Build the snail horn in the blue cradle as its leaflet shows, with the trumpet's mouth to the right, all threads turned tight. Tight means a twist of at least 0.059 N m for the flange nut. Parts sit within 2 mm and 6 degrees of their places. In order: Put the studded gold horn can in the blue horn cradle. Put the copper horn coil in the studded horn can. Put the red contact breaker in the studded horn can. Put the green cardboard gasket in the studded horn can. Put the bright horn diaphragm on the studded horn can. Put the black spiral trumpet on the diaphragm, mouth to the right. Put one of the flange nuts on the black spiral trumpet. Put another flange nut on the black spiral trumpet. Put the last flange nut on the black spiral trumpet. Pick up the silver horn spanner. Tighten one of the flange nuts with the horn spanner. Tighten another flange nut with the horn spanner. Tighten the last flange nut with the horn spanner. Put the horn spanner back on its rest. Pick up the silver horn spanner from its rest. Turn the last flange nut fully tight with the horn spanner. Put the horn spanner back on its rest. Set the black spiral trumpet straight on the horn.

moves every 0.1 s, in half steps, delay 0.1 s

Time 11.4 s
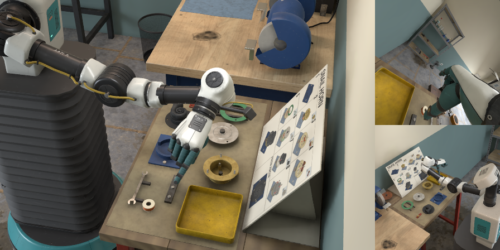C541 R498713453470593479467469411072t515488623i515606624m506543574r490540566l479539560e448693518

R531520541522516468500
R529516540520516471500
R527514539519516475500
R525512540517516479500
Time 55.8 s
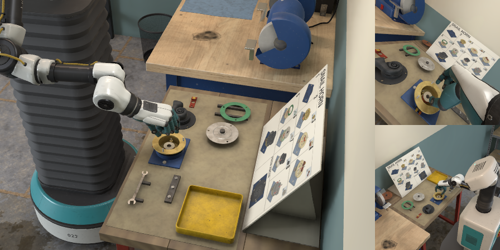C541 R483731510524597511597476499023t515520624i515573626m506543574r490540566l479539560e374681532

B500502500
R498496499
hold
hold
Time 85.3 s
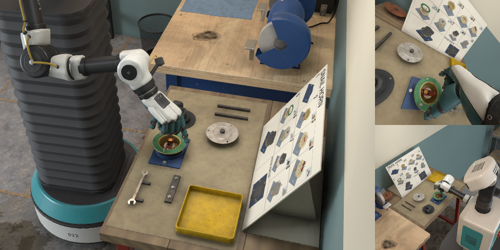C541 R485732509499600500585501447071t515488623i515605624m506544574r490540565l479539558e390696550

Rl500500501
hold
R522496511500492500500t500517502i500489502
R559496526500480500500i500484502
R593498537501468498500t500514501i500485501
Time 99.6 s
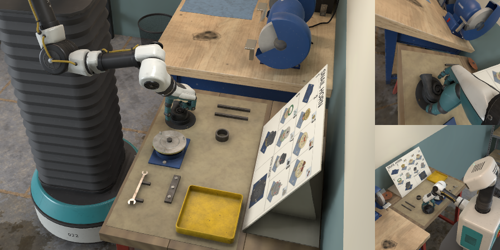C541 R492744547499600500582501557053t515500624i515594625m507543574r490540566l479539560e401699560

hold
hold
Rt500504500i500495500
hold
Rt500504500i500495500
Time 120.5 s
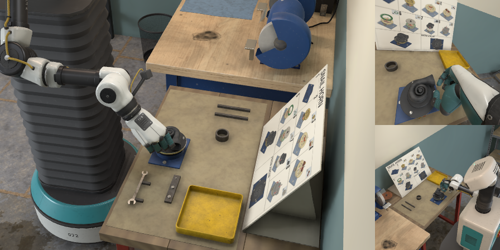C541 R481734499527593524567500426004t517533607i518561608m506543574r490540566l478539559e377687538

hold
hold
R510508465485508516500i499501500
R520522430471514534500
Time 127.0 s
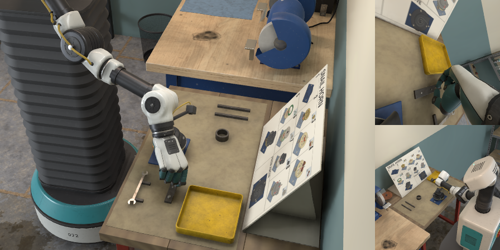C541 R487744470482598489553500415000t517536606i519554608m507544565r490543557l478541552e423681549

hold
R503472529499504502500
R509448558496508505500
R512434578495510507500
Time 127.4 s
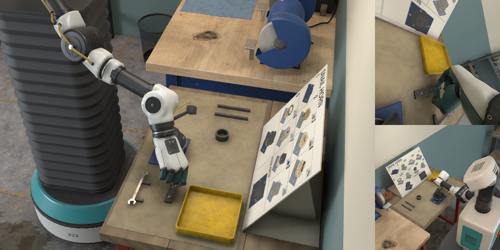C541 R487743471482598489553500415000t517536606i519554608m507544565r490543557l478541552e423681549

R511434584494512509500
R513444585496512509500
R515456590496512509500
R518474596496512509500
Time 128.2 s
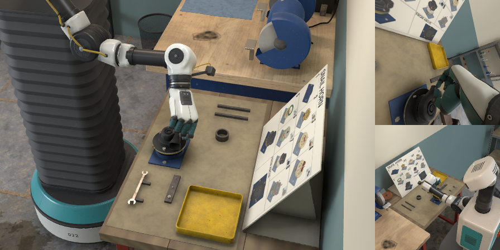C541 R493729504470595487539499408000t517536606i519554608m507544565r490543557l478541552e425690567

R502544527
R500534506
hold
hold
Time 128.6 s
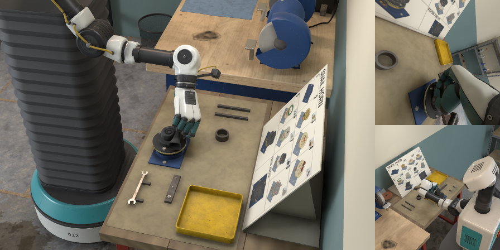C541 R494737511466593487535500406000t517536606i519554608m507544565r490543557l478541552e428690573

R499496504
hold
hold
R498498499
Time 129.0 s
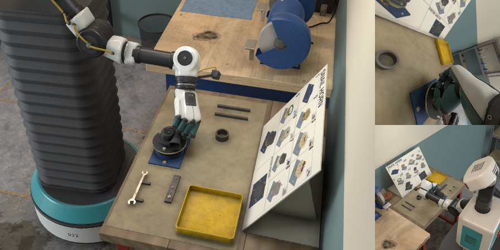C541 R494737511467593487535500406000t517536606i519554608m507544565r490543557l478541552e428690573

R498502499
R500502500
R499502502
R499502502
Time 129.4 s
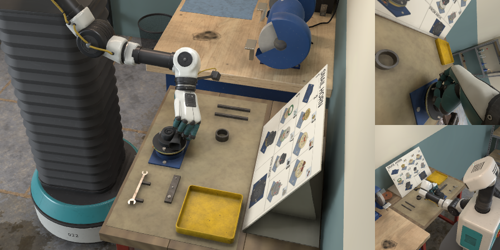C541 R494738511467593487535500406000t517536606i519554608m507544565r490543557l478541552e428690573

R499504502
R499504502
R499502502
Rt500503499l500501500
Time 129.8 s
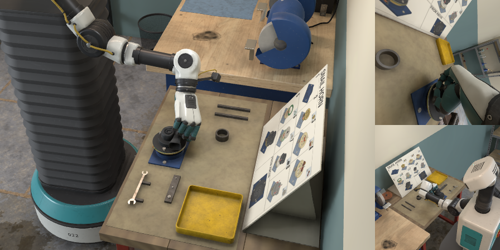C541 R494739511467593487535500406000t517538605i519552607m507544565r490543557l478541552e428690573

Ri500498499
R497498503i500499500
Rt500501500m500500501r499499501l501499501
Rm500500502r500499502l501499502
Rt501500500i500500501
Rt500497501i499504501m500500502r500499504
Rt500495501i499508501m500497505r500499505l500500502
Rt500494501i499509501m500498505r500499503l501497504
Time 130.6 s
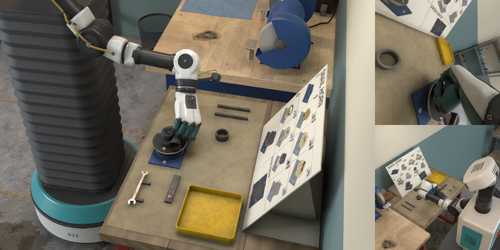C541 R494739511467593487535500406000t518538605i519552607m507544567r490541560l479541554e428690573

Ri499508501m500499504r500500502l501498503
Ri499503500r500500502l500499503
R499492502m499501503r500500502
R499484502m499501502r500500503
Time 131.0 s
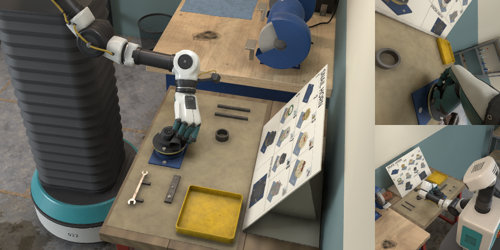C541 R494740511467593487535500406004t518533606i518561608m507542572r490541564l479538558e428690573

R499476502l500501501
R499472502m500501501r500500501
R499474504
R499474504
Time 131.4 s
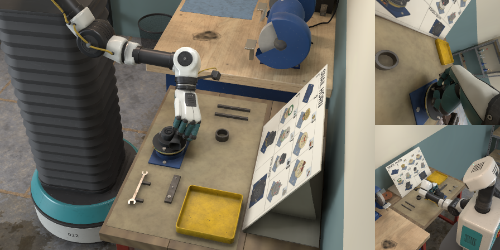C541 R494736511467593487535499406005t518533606i518562608m506543574r490540567l479539559e428690573

R497478501
hold
R499494502
hold
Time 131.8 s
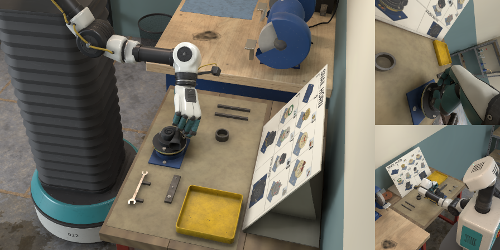C541 R494733511467593487535499407005t518533606i518562608m506543574r490540567l479539559e428690573

hold
hold
R489482463507502483500
R480470421513504468500
R470470387515508457500
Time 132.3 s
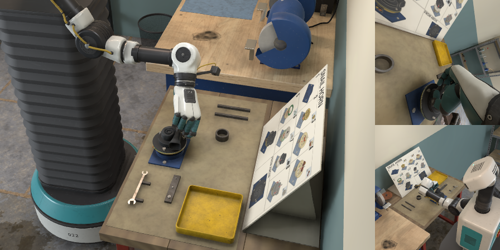C541 R494732507472595489535500406005t518532606i518562608m506543574r490540567l479539559e427690571

R468488386517508453500
R471510389515508452500
R474528394514508454500
R477548402513508458500
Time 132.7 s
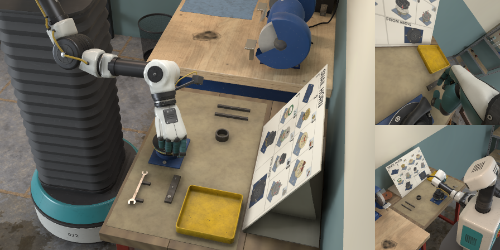C541 R489733483504600502529500404005t518532606i518562608m506543574r490540567l479539559e412689550

R477558407510506459500
R478560416509506463500
R478558420508506464500
R481542441506506474500
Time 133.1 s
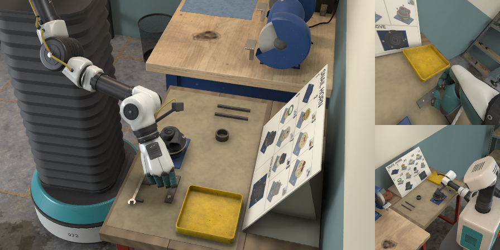C541 R487743468526596508526501403005t518532606i518562608m506543574r490540567l479539559e408686544

R489520468502504486500
R496502494
hold
R498496506
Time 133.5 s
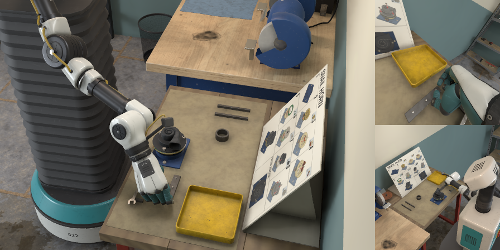C541 R486747462535593509524500403005t518532606i518561608m506543574r490540567l479539559e411682541

hold
R497500503
R496502505
R496506505
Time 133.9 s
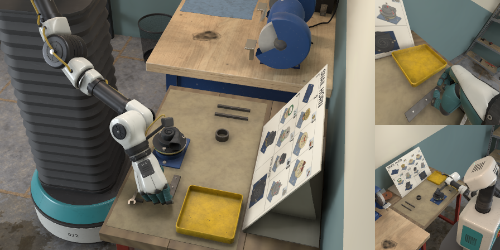C541 R486748462535593509524500403005t518532606i518562608m506543574r490540567l479539559e412682542

R496506505
R499506504
R499504504
hold
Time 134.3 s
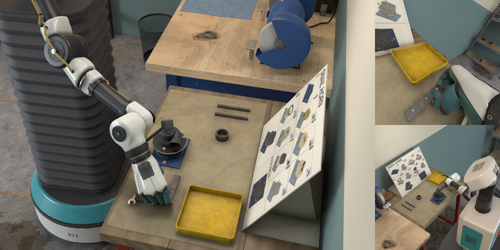C541 R486750462535593509524500403005t518532606i518562608m506543574r490540567l479539559e413682542

hold
hold
Rt500505500i501495500
hold
Ri501495500
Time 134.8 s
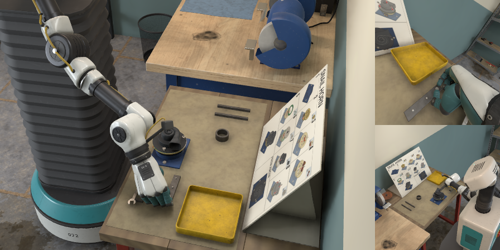C541 R485750462534593509524500403001t518535606i518559608m506543574r490540567l479539559e414681542

Ri500495500
Rt500496500i500495500
Rt500497499i500499499
Rt500501498i500498498m500500498r500500498l500500499
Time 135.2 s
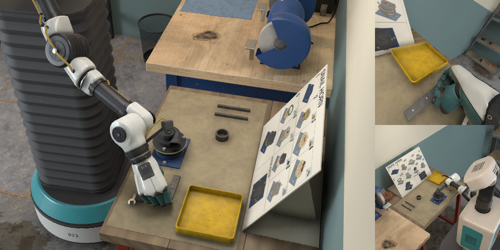C541 R485750462535593509524500403000t518535606i519554608m506544574r490540567l479539559e413681542

Rm500500497r500500497l501500497
Rt500503499i500497499m500500497
Rm500500497r500500497l501500497
Rt500502500i500498499m500500497r500500497
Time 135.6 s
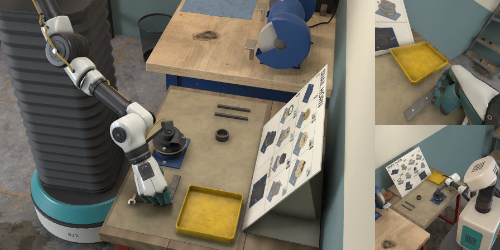C541 R485750462534593509524500403000t518535605i519554607m506544571r490540564l479539557e414681542

Rm500500497l500501498
R499492504r499501498
R499484504
R499478504
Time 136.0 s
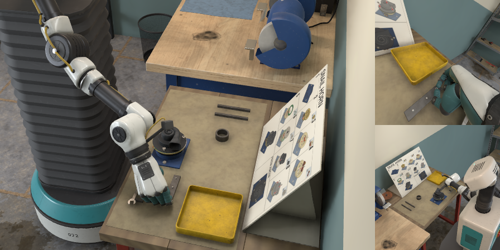C541 R485750462534593509524500403000t518536606i519554608m506544568r490541561l479540554e413681542

R499474504
R497474503
R497474503
R497478503
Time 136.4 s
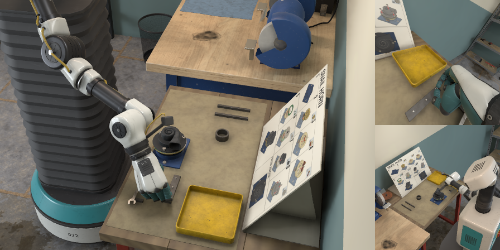C541 R485746462534593509524500403000t518535606i519554607m506544568r490541560l479541554e410682541

R499486504
hold
hold
hold
R494484530500512500500
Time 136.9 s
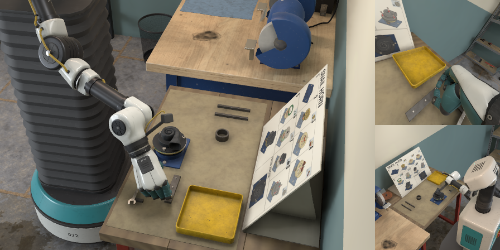C541 R485745462534593509524500403000t518535606i519554607m506544568r490541560l479541554e409683541

R489472558500522500500
R486460583501532498500
R485454591499536497500
R486454598500540500500
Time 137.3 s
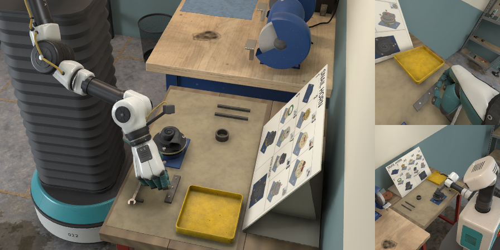C541 R484741470535593504513500401000t518535606i519554607m506544568r490541560l479541554e400689543

R487456601500542500500t500503499i500497499
R487460601500542500500m500500499
R486466604500542500500t501504498i501497499m500500498r500501498l500500499
R484474608502544501500t501505498i501496498
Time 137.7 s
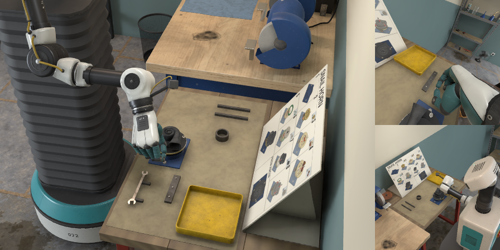C541 R481733488536593494486499401000t517535606i519554608m506544568r490541560l479541554e395696552

R486480609502544501500m500501498r500501498l500500498
R488490605502544501500
R489504601500542500500l500501499
R490524582500534500500
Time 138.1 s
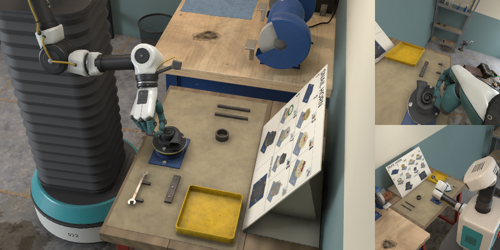C541 R478730507533593485459500409000t518536606i519554608m506545565r490542558l478541553e400702568

R493544549
R497546518t500504498r500500499
R499530502t500503499i500497499r500500501l501499501
Rm500499502
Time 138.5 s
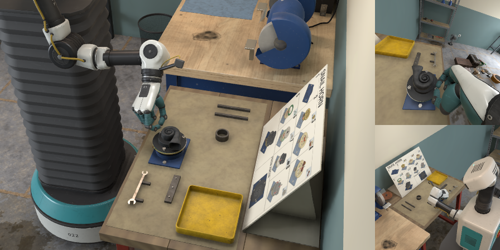C541 R477736518530593480446499416000t518536606i519554608m506545565r490542558l478541552e402704578

Rl501499502
Rt500503498r500499501
hold
hold
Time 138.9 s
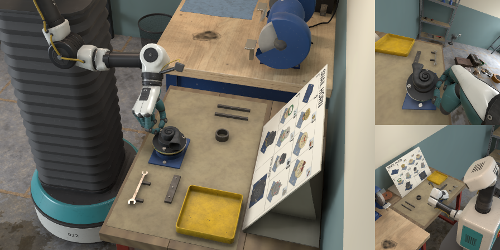C541 R477738517530593480446500416000t518536606i519554609m506544567r490542560l479540554e402704578

hold
hold
hold
R499500502
R499502502
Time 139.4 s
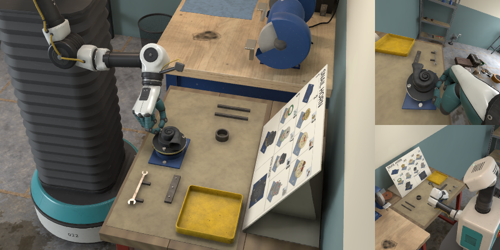C541 R477738517530593480446500416000t518536606i519554609m506544567r490541560l479540554e402704578

R499504502
R499502502
R499502502
R499502502
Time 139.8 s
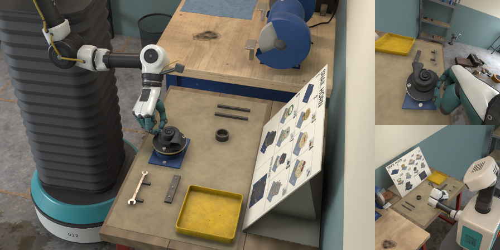C541 R477739517530593480446500416000t518536606i519554609m506544567r490541560l479540554e402704578

R499504502
R499504502
hold
hold
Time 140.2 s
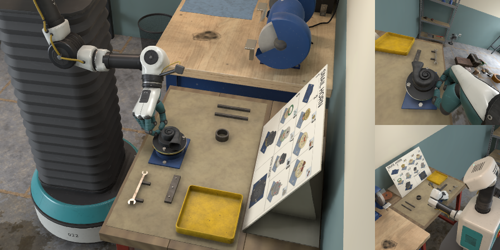C541 R477740517531593480446500416000t518536606i519554609m506544567r490541560l479540554e402704579

Rt500502499i500498498m500500501
Rt500501500i500499500
Rt500499500i500501500m500500499
Rt500496500i500503500m500500499
Rt500495500i499505500
Rt500497500i499507500m500500502r500500501l500500501
Rt500500501i499504500m500500504r500499503l500499502
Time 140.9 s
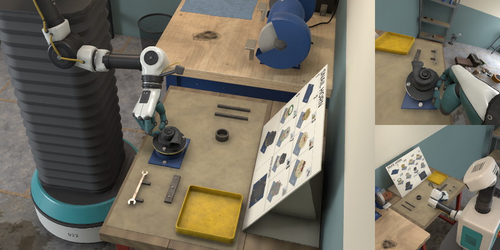C541 R477740517530593480446500416003t517533606i519557608m506544566r490541560l479540554e402704578

Rt500501500m500500505r500499504l500499504
R499494502t500501500m500500502r500499504
R499488502m500500502r500500502
R499480502m500500502r500500502l501500502
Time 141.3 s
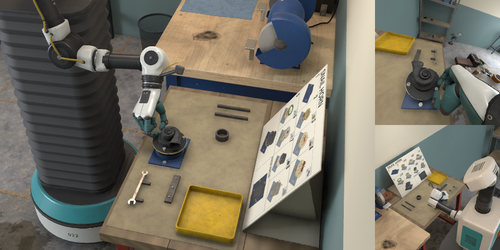C541 R477740517530593480446500416005t517533606i518561608m506543571r490540564l478539558e402704578

R499476502
R499474502m500500502
R499474502
R499476502
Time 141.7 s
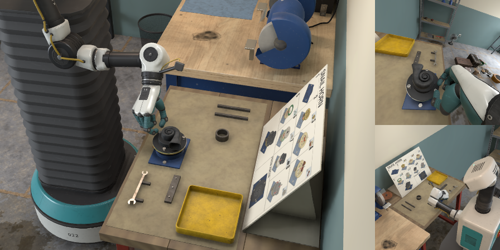C541 R477737517530593480446500416004t517533606i518561608m507543573r490540566l479539560e402704578

R499484502
hold
hold
hold
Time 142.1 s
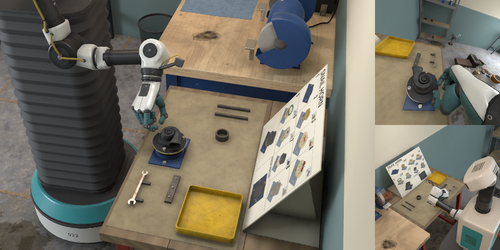C541 R477734517530593480446500416004t517533606i518561608m507543574r490540566l479539560e403704578

Rt500497505i499504506m499500505
Rt500485514i499517514m499505523
Rt501468517i500532516m498529544
Rt499463511i506534509m499552543
Rt499471503i506523502m500551525
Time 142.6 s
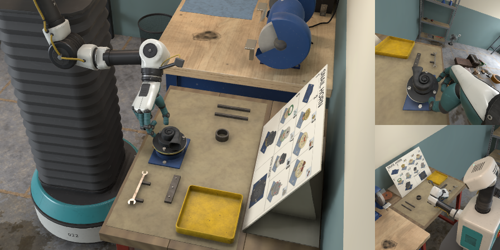C541 R477734517530593480446500416048t518510623i517588625m504558611r490540566l479539560e403704578

Rt497485499i505509500m503536507
Ri502505499m502517501
Rm501507500
hold
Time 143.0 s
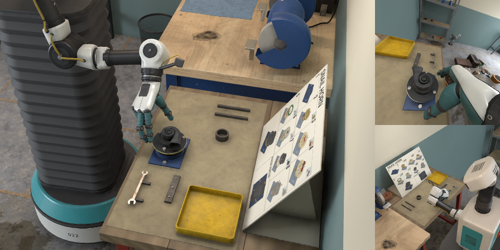C541 R477734517530593480446500416096t515488623i523604625m506605626r490540566l479539560e403704578

R499494502t500506501i501496501m500497499
R495478485501484503500t500517501i501486501m500488499
R490456466503462508500t500516501i500486501
R483454446504442512500t500513500i500490499m500487500
R482470437503430514500t500513500i500490500m500487501
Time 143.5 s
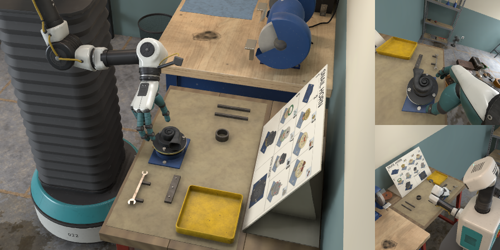C541 R476731515530594484454500411077t515502624i524593626m506596625r490540566l479539560e400704574

R481496436503428514500t500515500i500489500m500488500
R482508437501426513500t500514500i500488500m500488500
R484516438500428515500t500510500i500488500m500488500
R484520438498426514500t500509500i500488500m500488500
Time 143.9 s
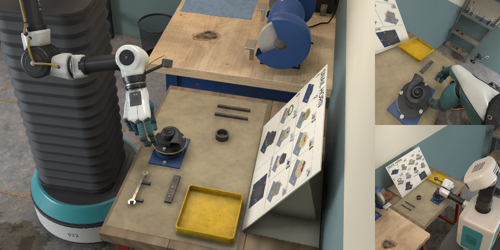C541 R473729503525597499499499400047t515518624i524579626m506581625r490540566l479539560e386699555

R485522436495426513500t500507500i500490500m500489500
R484522438493428512500t501506499i499496499m500496499l500500499
R484522438491428511500t500501500i500497500m500498500l500500499
R484522438491428511500t501507498i500495499m500496499
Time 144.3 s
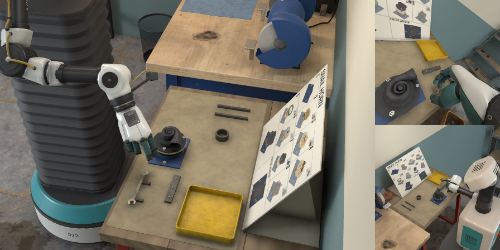C541 R470734491514599507546500411024t515528624i524567625m506567625r490540566l479539560e376688539

R483522439490430509500t500499500i500499500m500499500l500500501
R485518442491434507500t500508498i499497499m500496499r500500499l500501500
R485518446489436506500t499498501i500501501m500500501r500500501l500500501
R487516452489440506500t500506498i500496499m500496499r500500499l500500499
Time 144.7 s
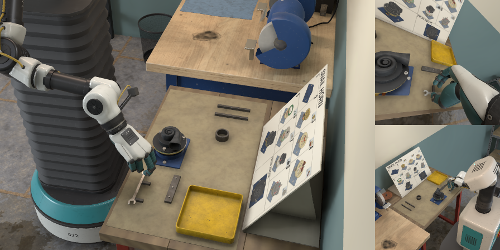C541 R466739479504600505581500441018t516531623i523564625m506565625r490540566l479539559e375680531

R488516456488444504500t500495502i501502501m500501501r500500501l501500500
R492510471492462503500t500496501
R496502488496482500500l500500501
Rt500498500
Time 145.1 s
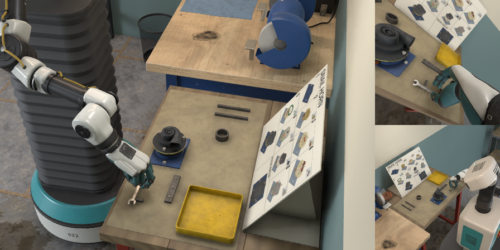C541 R464742470500600500596500472019t515530624i524565626m506564625r490540566l479539559e381676528

R497496503
hold
hold
hold
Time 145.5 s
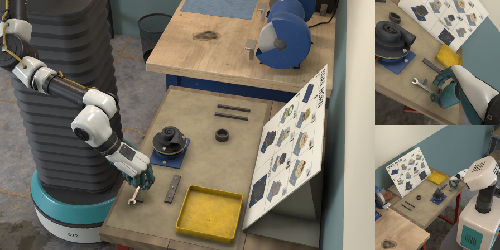C541 R464742470500600499597499474022t515529624i524565626m506565625r490540567l478539560e382676528

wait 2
R499508504
R500518506501498503500
R500526506
R500520504
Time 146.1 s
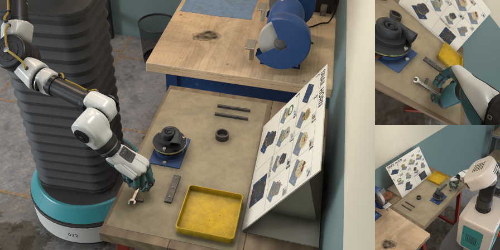C541 R464745470500600500597500474022t515528624i524565626m506565625r490540567l478539560e383677529

R499512504
hold
hold
hold
Rt500505500i500494500m500495500
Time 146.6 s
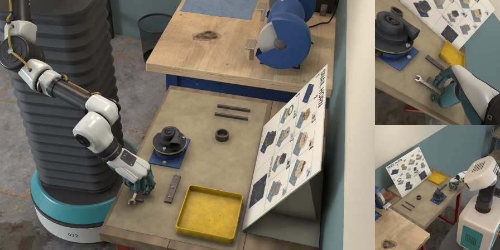C541 R464747470499600500597501475022t515528624i524565626m506565625r490540567l478539560e385678530

hold
Ri500493499m500494499
Rt500504500i500493499m500494499
Ri500494500m500495500
